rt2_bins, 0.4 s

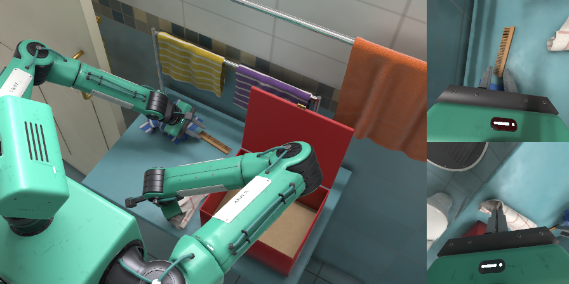R 386 -23 67, 20 0 -98, 54 83 11, 2. L 682 80 34, 40 -47 -78, -89 0 -46, 26. Base. Camera -87 -480 1328, 48 31 -82, 53 -85 -1

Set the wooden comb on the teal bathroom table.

0 128 128 128 128 128 128 244 125 132 146 148 147 121 188 128 128 128
